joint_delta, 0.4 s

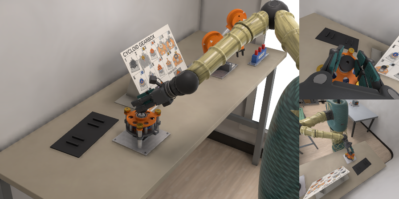R joints 109 45 62 127 33 61 93, 752 -92 1021, 79 16 -59, 20 -98 1, 41. Torso joints 661. Base. Camera -121 1034 1888, 51 -69 -51, -80 -60 1

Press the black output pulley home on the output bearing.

R493499497498490500505460 B500500500
